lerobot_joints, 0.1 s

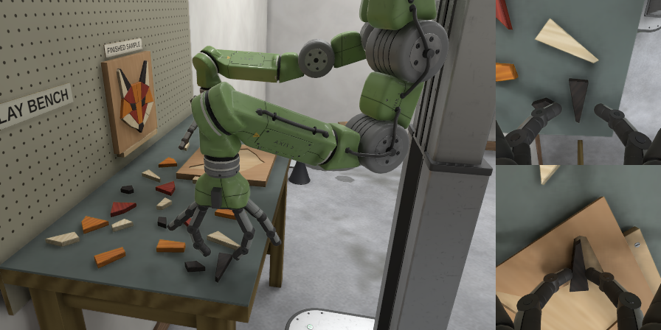R joints -2 -17 75 35 143 114 -95, 498 -178 35, -1 1 -100, -50 -87 0, 126, tips 18 -104 127, 18 106 126, -18 15 148, -18 -15 148. L joints 31 -23 24 112 121 147 92, 312 335 37, 0 0 -100, -100 -4 0, 126, tips 18 95 135, 18 -106 126, -18 -28 147, -18 28 147. Torso joints 792. Base. Camera 142 895 449, 20 -90 -39, -98 -22 0
{"right_j1.pos": -2.4, "right_j2.pos": -17.2, "right_j3.pos": 75.2, "right_j4.pos": 34.7, "right_j5.pos": 143.1, "right_j6.pos": 113.6, "right_j7.pos": -94.9, "right_grip.pos": 100, "right_thumb_x.pos": 18.5, "right_thumb_y.pos": -104.3, "right_thumb_z.pos": 127.4, "right_index_x.pos": 18.4, "right_index_y.pos": 105.8, "right_index_z.pos": 126.1, "right_middle_x.pos": -18.4, "right_middle_y.pos": 15.3, "right_middle_z.pos": 147.7, "right_ring_x.pos": -18.4, "right_ring_y.pos": -15.2, "right_ring_z.pos": 147.7, "left_j1.pos": 30.7, "left_j2.pos": -23.3, "left_j3.pos": 23.9, "left_j4.pos": 111.7, "left_j5.pos": 120.5, "left_j6.pos": 147.0, "left_j7.pos": 92.4, "left_grip.pos": 100, "left_thumb_x.pos": 18.4, "left_thumb_y.pos": 94.6, "left_thumb_z.pos": 134.6, "left_index_x.pos": 18.4, "left_index_y.pos": -106.2, "left_index_z.pos": 125.6, "left_middle_x.pos": -18.4, "left_middle_y.pos": -27.9, "left_middle_z.pos": 146.9, "left_ring_x.pos": -18.4, "left_ring_y.pos": 27.9, "left_ring_z.pos": 146.9, "t1.pos": 792.5, "forward.pos": 0.0, "left.pos": 0.0, "turn_left.pos": 0.0}

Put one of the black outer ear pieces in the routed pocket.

{"right_j1.pos": -2.4, "right_j2.pos": -16.6, "right_j3.pos": 74.5, "right_j4.pos": 34.5, "right_j5.pos": 143.3, "right_j6.pos": 113.2, "right_j7.pos": -94.7, "right_grip.pos": 100, "right_thumb_x.pos": 18.4, "right_thumb_y.pos": -104.1, "right_thumb_z.pos": 128.1, "right_index_x.pos": 18.4, "right_index_y.pos": 105.9, "right_index_z.pos": 125.7, "right_middle_x.pos": -18.4, "right_middle_y.pos": 8.0, "right_middle_z.pos": 145.5, "right_ring_x.pos": -18.4, "right_ring_y.pos": -7.9, "right_ring_z.pos": 145.5, "left_j1.pos": 30.6, "left_j2.pos": -21.9, "left_j3.pos": 19.8, "left_j4.pos": 111.9, "left_j5.pos": 124.9, "left_j6.pos": 141.5, "left_j7.pos": 96.8, "left_grip.pos": 100, "left_thumb_x.pos": 18.4, "left_thumb_y.pos": 95.1, "left_thumb_z.pos": 134.0, "left_index_x.pos": 18.4, "left_index_y.pos": -106.3, "left_index_z.pos": 125.6, "left_middle_x.pos": -18.4, "left_middle_y.pos": -28.2, "left_middle_z.pos": 147.1, "left_ring_x.pos": -18.4, "left_ring_y.pos": 28.2, "left_ring_z.pos": 147.1, "t1.pos": 792.6, "forward.pos": 0.0, "left.pos": 0.1, "turn_left.pos": 0.0}
